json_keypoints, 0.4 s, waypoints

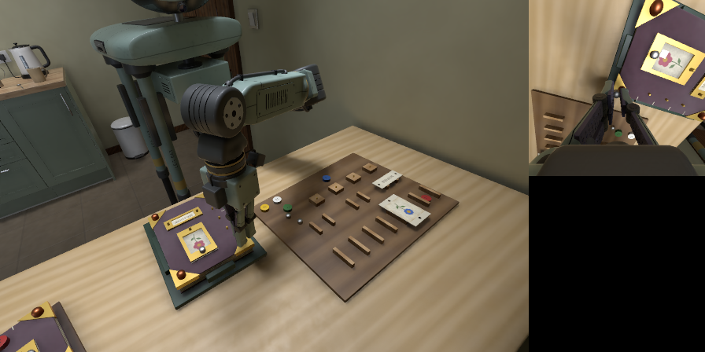R 678 -210 943, 1 0 -100, -98 -21 -1, 9. Base. Camera 1003 -375 1324, -66 48 -58, 64 76 -10
{"arm": {"points": [676.9, -210.8, 1062.7, 692.0, -207.3, 942.8, 663.3, -213.5, 942.6]}, "base": [0.0, 0.0, 0.000]}

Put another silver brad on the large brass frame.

{"arm": {"points": [579.9, -265.1, 1061.6, 589.4, -263.2, 941.6, 569.8, -267.4, 941.6]}, "base": [-0.2, 0.1, 0.000]}
